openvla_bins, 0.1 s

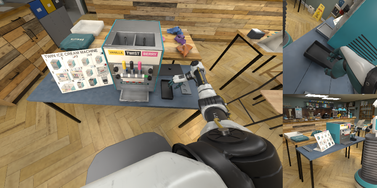R 266 -55 800, -19 55 81, -98 -17 -12, 30, tips 15 24 124, 24 69 125, 6 69 125, -10 40 66, -22 39 59. Base. Head -20 52. Camera 1387, 2 -56 -83

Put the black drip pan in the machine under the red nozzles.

128 130 131 128 128 128 80 128 128 128 128 128 128 128 128 128 128 128 128 128 128 128 128 128 128 128 128
